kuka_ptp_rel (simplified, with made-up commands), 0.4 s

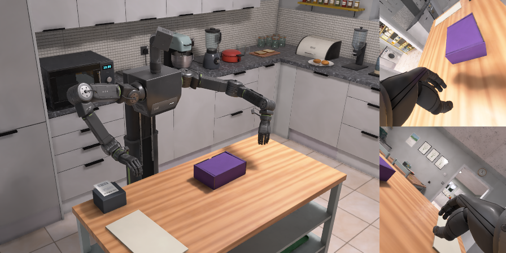R joints -6 111 -55 126 -68 -49 159, 396 -412 129, 57 6 -82, 82 7 57, 24, tips 13 21 104, 18 58 105, 3 58 105, -11 58 102, -23 60 92. L joints 73 48 -73 66 99 -68 -47, 603 293 135, -7 12 -99, -50 86 14, 30, tips 12 -18 105, 18 -61 106, 4 -61 106, -11 -61 102, -23 -63 92. Torso joints 794. Base. Camera 1665 -1339 1107, -64 64 -42, 70 71 1

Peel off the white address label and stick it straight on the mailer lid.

R: PTP_REL {A1 0.03, A2 0.20, A3 -0.49, A4 -0.06, A5 -0.58, A6 -0.41, A7 0.61}
R: GRIP(23.9)
L: PTP_REL {A1 0.04, A2 0.40, A3 -0.03, A4 1.02, A5 -0.22, A6 0.11, A7 0.66}
L: GRIP(29.7)
SET_base({forward -4.4, left -3.0, turn_left -0.80})
